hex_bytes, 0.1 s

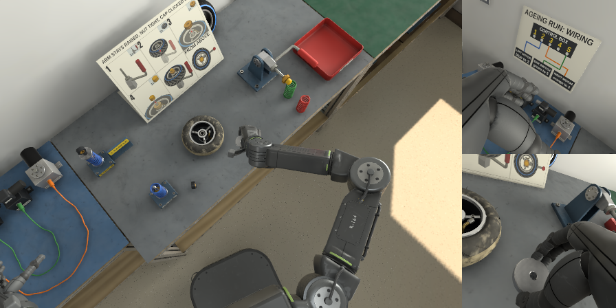R 30 1021 362, -20 98 1, 1 0 100, 37, tips 13 13 104, 19 63 105, 5 63 105, -8 35 47, -18 35 43. L -472 707 -26, -6 54 84, 99 -5 10, 81, tips 13 10 103, 18 -89 104, 3 -89 105, -11 -90 102, -24 -88 86. Base. Camera 1125, -1 96 29, 100 1 0

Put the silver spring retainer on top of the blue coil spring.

9097867DA82080076CBA18008008008008008008008008008008008008008008007FE7FD7FE800800800000800800800800800800800800800800800800800800800800800800
